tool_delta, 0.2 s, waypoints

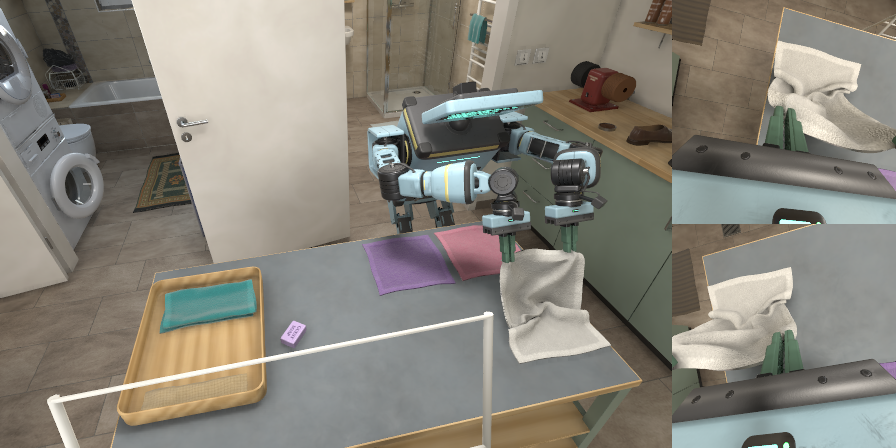R 435 720 784, 9 89 -45, -98 0 -21, 4. L 616 722 819, 9 89 -45, -98 0 -19, 5. Base. Camera 910, -3 60 80, 100 4 0

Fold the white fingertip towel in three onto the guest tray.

R525500471500504500496 L523500471500505500502 B500500500
